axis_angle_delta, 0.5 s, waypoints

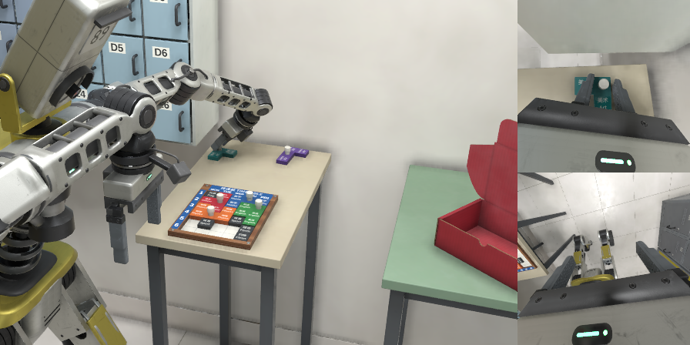R 303 -158 1110, 0 0 -100, 0 -100 0, 110. L 106 776 833, -62 17 -76, 26 97 0, 34. Base. Camera 747 -1018 1709, -25 86 -45, 96 29 2

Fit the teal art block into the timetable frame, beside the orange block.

right position: 0.0 0.0 0.0
left position: 0.1 0.0 -0.2; rotation: -0.04 -1.00 0.04 0.1; gripper: 0.0
